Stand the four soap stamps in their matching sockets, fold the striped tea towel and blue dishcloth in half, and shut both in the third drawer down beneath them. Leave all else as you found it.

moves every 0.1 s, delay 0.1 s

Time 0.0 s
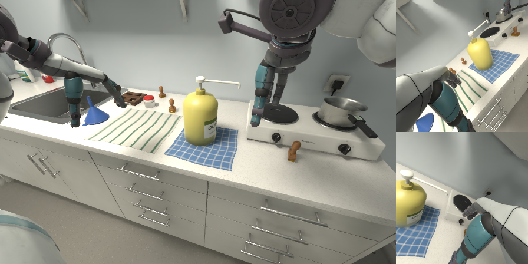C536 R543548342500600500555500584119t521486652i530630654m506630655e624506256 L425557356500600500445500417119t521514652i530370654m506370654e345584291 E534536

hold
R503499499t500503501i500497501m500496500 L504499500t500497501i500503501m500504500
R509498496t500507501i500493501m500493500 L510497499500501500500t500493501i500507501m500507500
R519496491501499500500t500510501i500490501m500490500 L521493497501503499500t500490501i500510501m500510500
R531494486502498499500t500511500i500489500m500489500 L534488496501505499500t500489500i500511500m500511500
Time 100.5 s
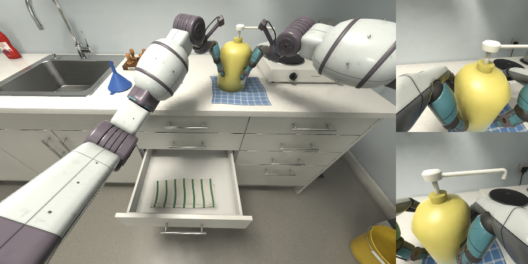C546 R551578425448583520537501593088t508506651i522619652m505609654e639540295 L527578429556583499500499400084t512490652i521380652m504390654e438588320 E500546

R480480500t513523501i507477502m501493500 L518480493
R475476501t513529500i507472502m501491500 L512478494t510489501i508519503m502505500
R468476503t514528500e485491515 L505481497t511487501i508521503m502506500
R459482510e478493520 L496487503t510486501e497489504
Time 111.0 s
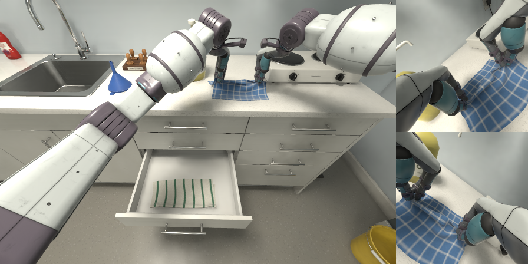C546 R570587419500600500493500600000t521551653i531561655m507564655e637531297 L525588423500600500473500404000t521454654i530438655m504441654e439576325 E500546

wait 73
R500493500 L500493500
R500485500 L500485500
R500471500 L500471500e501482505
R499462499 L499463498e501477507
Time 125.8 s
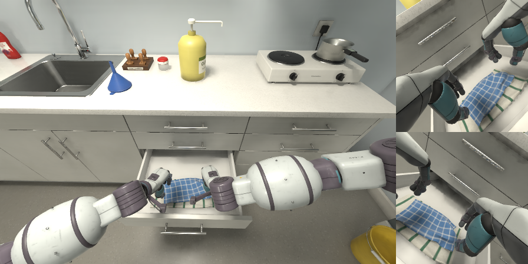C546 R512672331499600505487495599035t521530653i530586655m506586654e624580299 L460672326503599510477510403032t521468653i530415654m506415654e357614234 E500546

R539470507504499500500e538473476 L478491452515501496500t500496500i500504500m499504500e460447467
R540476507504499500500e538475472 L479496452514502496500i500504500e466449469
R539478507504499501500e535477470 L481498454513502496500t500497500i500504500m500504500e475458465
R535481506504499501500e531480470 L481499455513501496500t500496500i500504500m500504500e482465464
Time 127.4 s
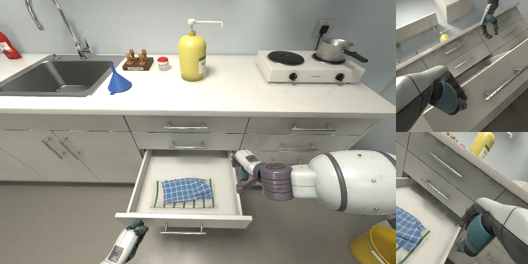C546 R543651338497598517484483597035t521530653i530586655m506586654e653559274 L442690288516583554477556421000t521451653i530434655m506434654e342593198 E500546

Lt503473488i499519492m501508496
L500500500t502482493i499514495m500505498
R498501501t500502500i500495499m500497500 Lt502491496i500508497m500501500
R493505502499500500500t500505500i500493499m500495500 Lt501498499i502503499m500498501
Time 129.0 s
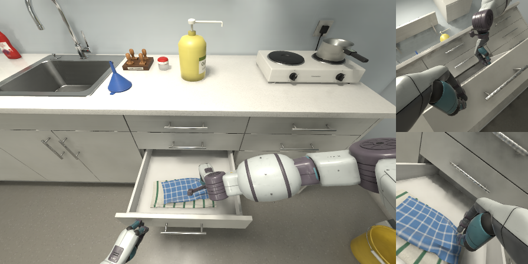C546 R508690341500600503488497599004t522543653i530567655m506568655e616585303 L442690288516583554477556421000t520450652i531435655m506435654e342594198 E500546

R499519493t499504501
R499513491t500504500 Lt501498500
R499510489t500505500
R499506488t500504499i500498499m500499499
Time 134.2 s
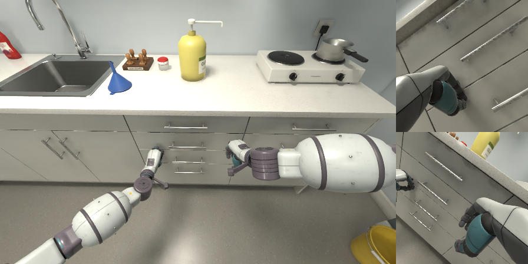C546 R538649348498599514484486598036t521529653i530586655m506586654e648557283 L444689385501570571498571430000t521450652i530435654m506440652e378632240 E500546

hold
hold
R499496501 L499500497498500500500t501500500i500499500m499493502
R499490502 L499497490497501500500t500511501i500488502m499484503
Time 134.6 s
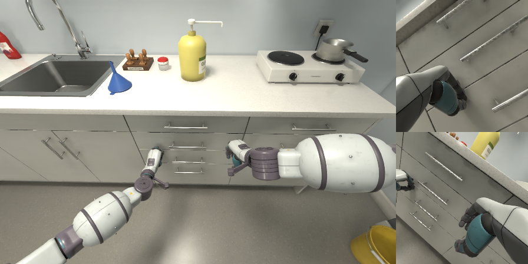C546 R538649348498599514484486598036t521529653i530586655m506586654e648557283 L444689385501570571499571430000t521450652i530435654m506439652e379633240 E500546

R498483503 L499493476494501500500t501523501i500479501m500473502e480487490
R496478502 L499489462492500500500t501526501i500476500m500479500e472481485
R495472503e500484504 L499483455491500500500i500482499m500483500e468477483
R495467504e500482504 L500478454490501500500m500491500e467474484
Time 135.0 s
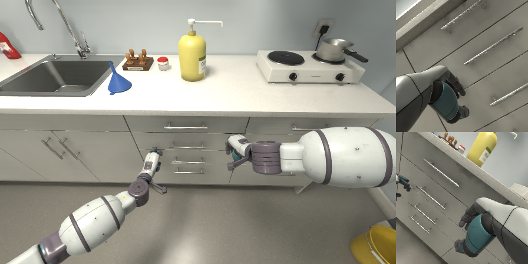C546 R537641349498599514484486598036t521529653i530586655m506586654e648554283 L443686373501576565499565424038t522472654i530414655m506414654e372628236 E500546

R495464505e500481504 L501467463492501500500e469472491
R494462505e499481504 L503457474494500500500e474472499
R494461506e499481504 L504450486e480475505
R494461505e498480504 L505448495e484478509
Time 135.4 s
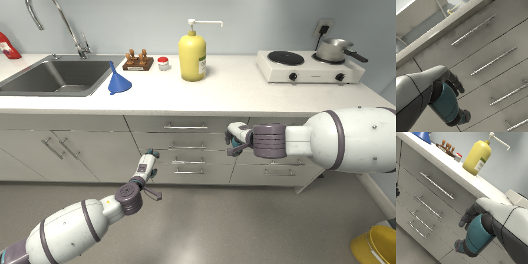C546 R534625351498599514484486598036t521529653i530586655m506586654e648547285 L444670359501582557499557418050t522478654i530407655m506407655e359617232 E500546

R494461505e498480504 L505447499e486480512
R494461506e497480504 L504446499
R494461506e496481504 L504446499
R493460507500501501500e496481504 L504446500
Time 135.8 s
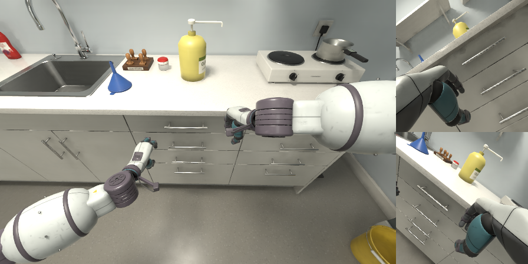C546 R532608353498599514484486598036t521529653i530586655m506586654e648538286 L446647358501582557499557418051t522478654i530407655m506407655e353608236 E500546

R493462510e496481505 L505446500499500500500
R494464514500501502500t500498501i500503500m500503501e496482504 L504446500
R494467519499502503500t500494501i500506500m500506501e495484505 L504447500
R494468523499503504500t500491500i500509500m500509500e493486507 L505445500
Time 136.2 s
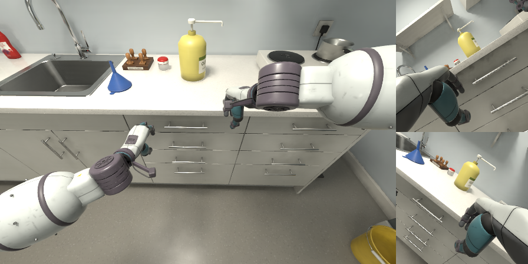C546 R529592358496599514486486598039t521528653i530587655m506588655e646530288 L448623358501583556499556417051t522478654i530407655m506406655e349601242 E500546

R495474526499504505500t500489500i500511500m500511500e493491508 L505447500
R495477530500504506500t500489500i500511500m500511500e493494508 L504447501
R495482534500505507500t500489500i500511500m500511500 L504447507499501500500
R496486536499505508500t500489500i500511500m500511500 L505449514497502498500i500499500
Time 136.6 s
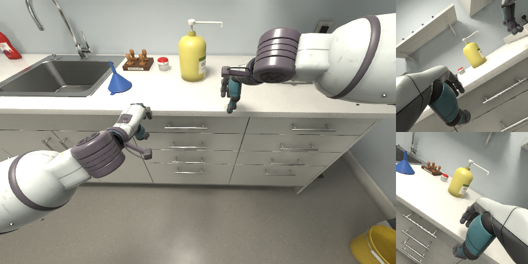C546 R526581370489599513493487599064t521516653i530600655m506600655e643526291 L450601359501583556499556417051t522478654i530407655m506406655e349594251 E500546

R497492538499506508500t500488500i500511500m500511500e491501511 L506455525495502496500t500503500i500496500m500496500
R497495540500506509500e490502511 L505461535494502494500t500507500i500492500m500493500
R496496540500506509500e490505511 L504471545492503492500t500510500i500490500m500490500e514489535
R497496539500506509500e489506511 L503479551491504491500t500511500i500489500m500489500e516490533
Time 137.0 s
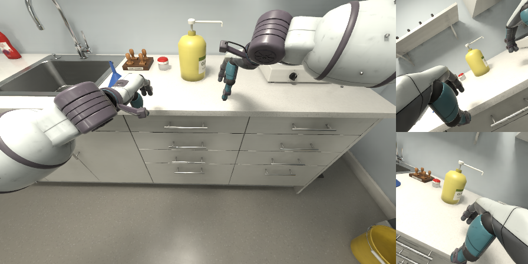C546 R524577387478597512503489599088t521503654i530612655m506612655e638525296 L452581370509587549500549413060t522482654i530402655m506402655e352589265 E500546

R497497539500506509500e488506512 L503487554491504490500t500512500i500489500m500489500e518494531
R498499539500506509500e487508512 L502493556491503490500t500510500i500490500m500490500e520497531
R497498540500507509500e486508513 L502495557491503490500e522496531
R497498540500507509500e486508513 L502496557491503490500
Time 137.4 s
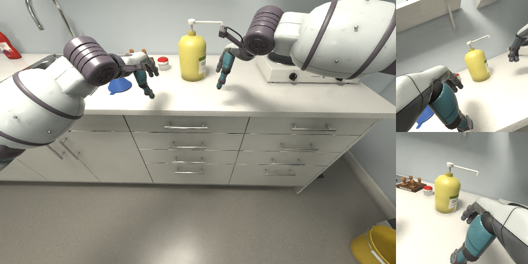C546 R522575404466593513513491599090t521502653i530613655m506613655e632528301 L454577393524591534501535406086t521495654i530388655m506388655e360585280 E500546

R497498539500506509500e485508513 L502496557491503490500
R498498539500506508500e484507513 L501497557491503490500
R497497539500507508500e482507514 L501496557491503490500
R496500538500507508500e481508514 L502499557491503490500
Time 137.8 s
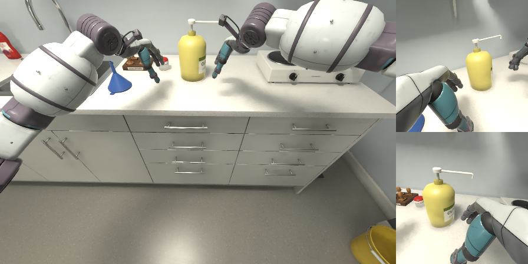C546 R520573421456589514523495597090t521502653i530613655m506613655e625530307 L456574417539590519500520402090t521497654i530387655m506387655e372582295 E500546

R495501539500506508500e479508515 L502497558491503490500
R493501538501505508500e477507515 L502497557491502491500
R491508532501504505500 L505502553492502492500
R489509528501503503500 L508503550494501493500
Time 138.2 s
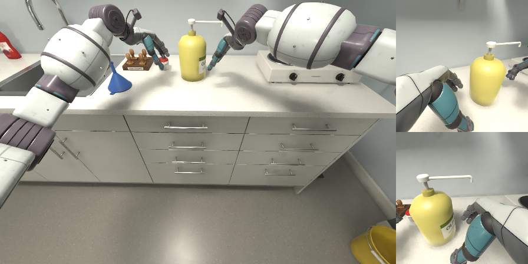C546 R517574437447583517530500595090t521502653i530613655m506613655e616534314 L458573440553585502496505400090t521497654i530387655m506387655e390574311 E500546

R488514522 L516513540496500496500
R488511520501501501500 L524518530499499499500
R490510515 L523519520
R493507510 L515514512
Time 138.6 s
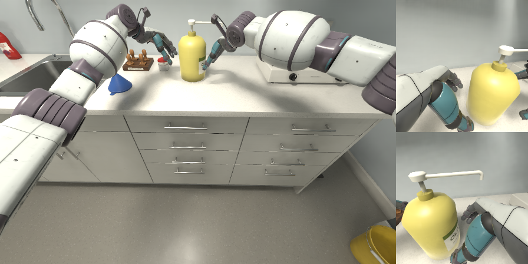C546 R512579447446582518532501595090t521502653i530613655m506613655e606538320 L466578455558581496494500400090t521497654i530387655m506387655e410565323 E500546

R496503505 L506508505
L501504501
L500502500500500500500
hold
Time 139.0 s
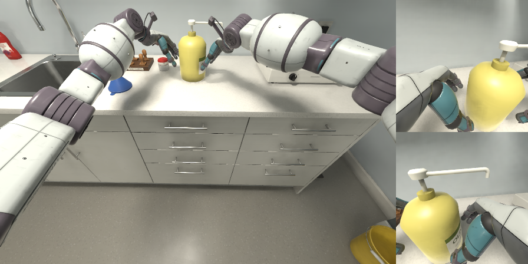C546 R510580449446582519532500595090t521502653i530613655m506613655e602539322 L469580458557582497495500400090t521497654i530387655m506387655e415564325 E500546

hold
hold
hold
R495500501 L505500499
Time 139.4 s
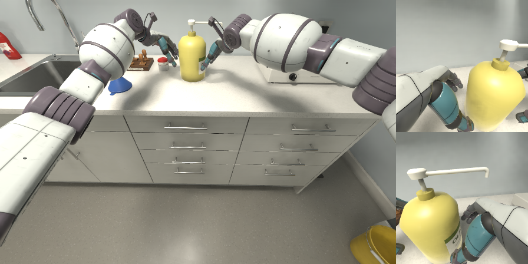C546 R510580449446582519532500595090t521502653i530613655m506613655e602539321 L469580458557582497494500400090t521497654i530387655m506387655e415564325 E500546

R490500504m500499500e491497504 L512500499m500502500
R487500505t501504500i500496500m500495500 L516501499t500497500i500504500m500505500
R487500505 L516501500
R486499504i500501500 L516499500
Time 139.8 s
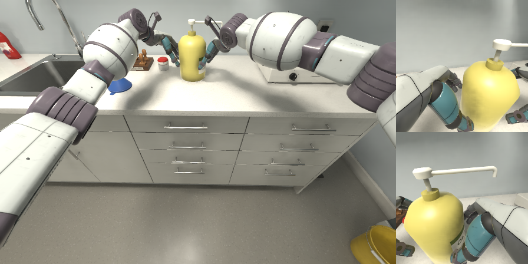C546 R507580451446582519533500595087t521504653i529612655m506610655e599538323 L474580457557582497494500400086t522496654i530388655m506390655e417565325 E500546

R485500504t500502500i501498500m500500499 L516499498t500497500i501499500
R482500503t503516500i502488500m500496499 L517500497t500493500i502506500m500502499
R480501503t505532499i502476501m500491499 L519501498t502479500i503518501m500507499
R478501504t507541497i503470500m500488499 L521501498t504465497i504529500m500512498
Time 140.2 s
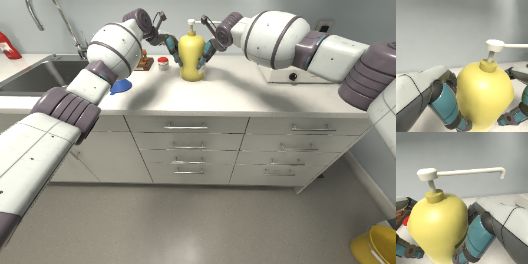C546 R504580453446582519534500594087t515504653i525616653m506607654e595538325 L477580457557582498497500400085t518493653i525383653m506392654e418565325 E500546

R477502504t508536498i504472501m500492499 L524502498
Rt510531499i505475501m501494499 L524502497t507471498i506527501m501509499
R478503501t511527500i506477501m502495499 Lt508476499i507525502m502508500
Rt511525500i506478501m502496499 Lt508479500i507523502m502507500
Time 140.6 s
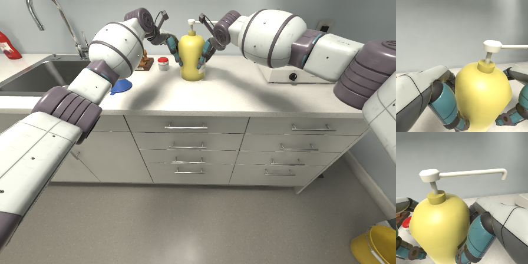C546 R503579454447583519536501593084t510506652i523616653m504605654e593538326 L478579458556583499499499400082t514490653i522382653m504393654e419565326 E500546

Rt512523501i506479502 L522503496t508482500i507522502
R479502500t512521501i506480502m502496500 L522502496t508484500i507521502m502506499
R479498500 L522498496
R479492500e491495503 L522492496
R479486499t512522501i506478502 L521485495t509485500
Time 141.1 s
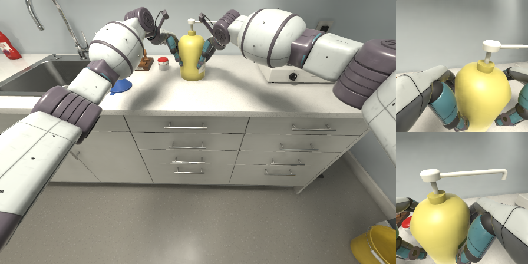C546 R503579454447583519536501593085t510507652i523618653m504606654e592538325 L478579458556583499500499400083t513489653i522381653m504392654e419565326 E500546

R480479498 L522479493
R485475493t513524500i507477501m502494499 L526477489
R492475488t513526500i507475501m502493499 L532479484e506495502
R502482483t514528499i507473501m502492499 L542486478
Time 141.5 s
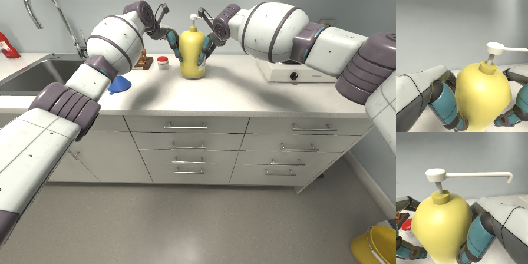C546 R504575453448583519536501593084t508508652i522618653m504607654e593535324 L480574457556583500500500400083t512489653i522381653m503391654e419562325 E500546

R510487479502495502500i507474501e526498490 L549492475
R514491478t514527500e530498486 L553496473
R514490478t514525500i507475502m502493499e528499487 L553496473
R513489477e528500485 L553494472
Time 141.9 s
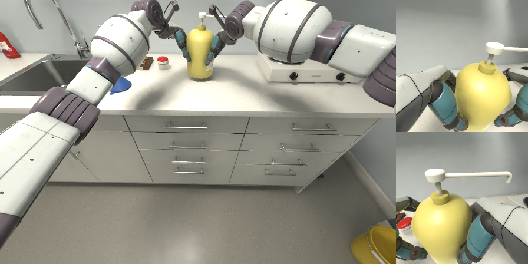C546 R515573447448583520537501593084t507508652i522618653m504607654e605534319 L491572451556583500500500400083t512489653i522381653m503391654e418566324 E500546

R513491476t514523500i507476501e527502485 L552496471
R513489477e526500484 L552493472
R514491477t514524500e526501482 L552496471
R514490478i507476502e524501483 L552495472
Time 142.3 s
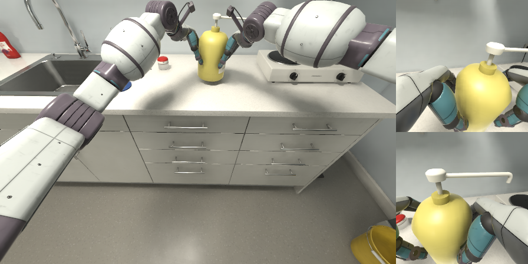C546 R529573438448583520537501593084t507509652i522619653m504608654e620534311 L505572443556583500500500400083t511489653i522381653m504391654e419569324 E500546

R514490477t514523501e523501483 L552495471
R513491477t514522501i507477502m502493500e524501480 L552496471
R512490479e520500483 L550495472
R506493482t514524500i507475502m502492499e516502485 L544499475
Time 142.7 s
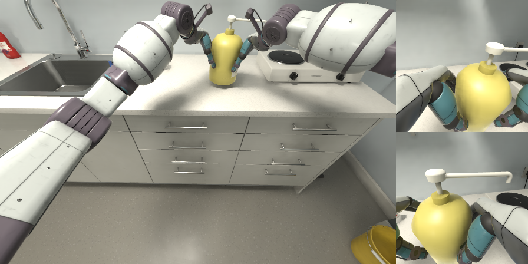C546 R543573430448583520538501593084t507509652i522619653m504608654e632534301 L519572434556583500500500400083t511489653i522381653m504391654e423572323 E500546

R498498487t515527500i507473502m502491499e510503490 L537503480
R489501493t515528499i507472501 L527506486
R483506496t511521500i504479502m502493499 L521511489t508490501i504516502m502505500
R481505498t504507501i502493502m501497500 L517511491t503497500i502505501m501502500
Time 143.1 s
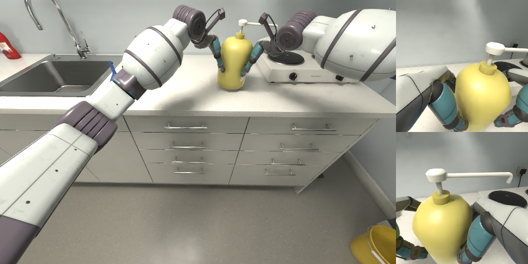C546 R551576425448583520537501593084t507509652i521619653m504608654e638535295 L527575430556583500500500400083t511489653i522381653m503391654e426575324 E500546

R484502497t500499500i501500500m501500500 L514507491t500501500i501500500m500499500
R491501494i501500500m501500500 L508502492i502500500
R500501493t501498500i502499500m502499500 L500501494t501502500i503502501m502501500
R507501494t501498500i502498501m502499500 L492501497t501502500i503502501m502501500
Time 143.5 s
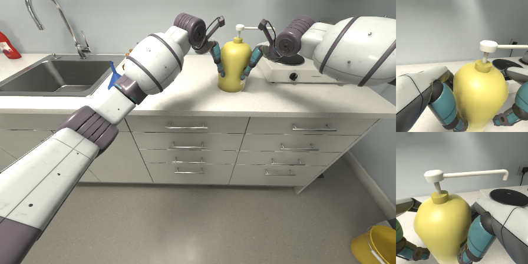C546 R551579424447583520536501593088t505508652i519623652m502612654e640537295 L528579429557582499499500400087t510490652i519377651m501388653e426578323 E500546

R512500494t501496500i501500501m501501500 L486500500t501504500i502500501m501498500
R514499494t505491501i503504501m501508500 L484500501t503510501i504497502m501493501
R513499495t509489501i503502502m501511500e508497491 L487499500t507513501i503494502m502490501
R507500497t511491501i503502501m502509500 L492499500t508510501i506498502
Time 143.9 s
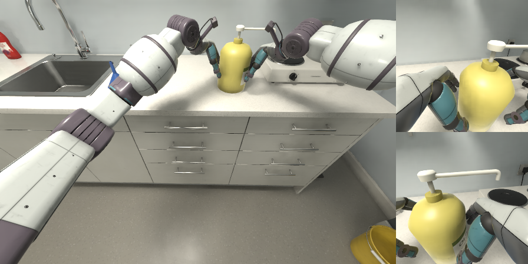C546 R555579422446582519533500594094t507504652i522624653m504613654e643539292 L523579428557582497495500400093t511494653i522376653m503386654e422579322 E500546

Rt509495500i506499501 Lt507505500i505502501
R500500500t506498500i505498500 Lt504502500i504504501m501499500
Ri504497500 Li502503500
R501499500t502500500i502497500 L500500500t501501500i501502500
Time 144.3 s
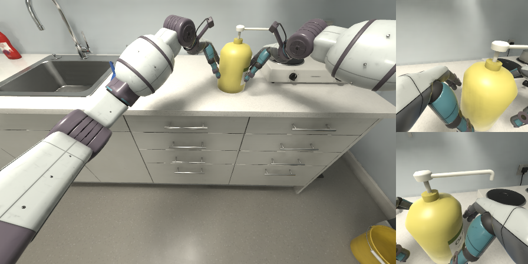C546 R557579421446582519533500595107t519495653i528624654m505621654e644538290 L521579429557582497495500400107t520504653i529376655m505379655e421579321 E500546

R504498498 L496498500i501502500
R509495495 L490495499t501500500
R514491487 L482491494
R517487478 L476488485e475500493
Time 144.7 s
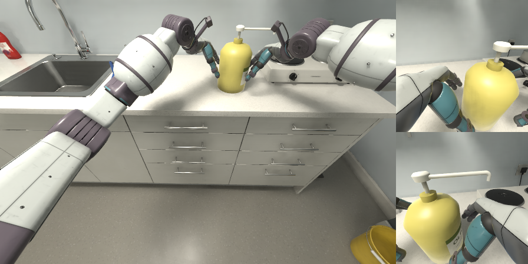C546 R559578420446582519533500595106t521495653i530621654m505621654e645538289 L519578428557582497495500400107t521505653i530378655m506379655e419579321 E500546

R514485466 L474486473e467502489
R508484457 L477485463
R504483453e521493467 L482484458
R503483453e518493469 L486483456
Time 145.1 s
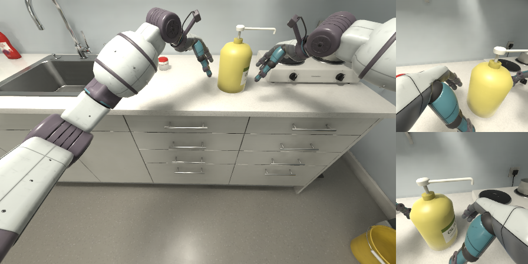C546 R564572407446582519533499594106t521495653i530621654m505621654e654536277 L509572418557582498495501400106t521505653i530378655m506379655e407580317 E500546

R501483454e516494470 L492483455
R500484455e516496469 L496484455
R499483460e512495474 L499484459
R499486465 L500487465
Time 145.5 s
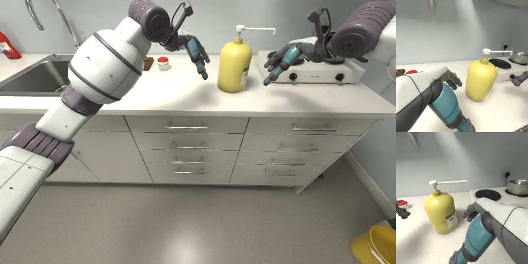C546 R565564387446582520533499594106t521495653i530621654m505621654e662534263 L505564399558582498495501400106t521505653i530378655m506379655e396582311 E500546

R499489476 L500490476
R499495486 L500495485
R499499494 L500498494
L500500499
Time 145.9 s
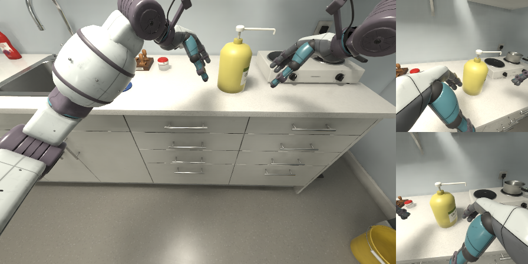C546 R565560376446582520533499594106t521495653i530621654m505621654e665533256 L505560388558582498495501400106t521505653i530378655m506379655e393582310 E500546

hold
hold
hold
hold
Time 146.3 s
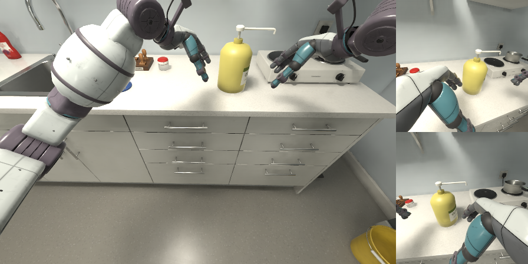C546 R565560375446582519533500595106t521495653i530621654m505621654e665533256 L505560387557582497494500400106t521505653i530378655m506379655e393582309 E500546

hold
hold
hold
hold
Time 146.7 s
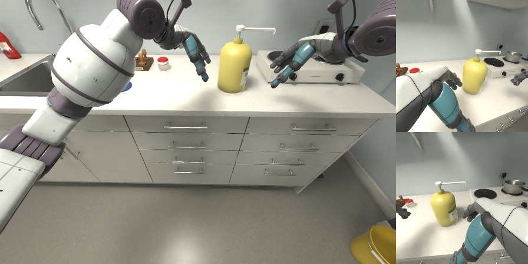C546 R565560375446582519533500595106t521495653i530621654m505621654e665533256 L505560387557582497494500400106t521505653i530378655m506379655e393582309 E500546

hold
hold
hold
hold
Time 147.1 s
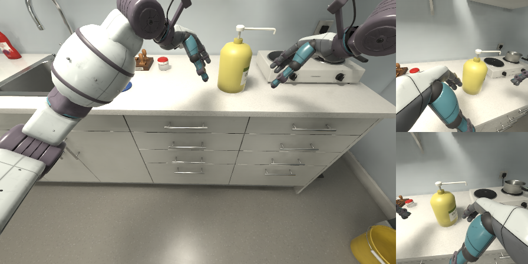C546 R565560375446582519533500595106t521495653i530621654m505621654e665533256 L505560387557582497494500400106t521505653i530378655m506379655e393582309 E500546

done
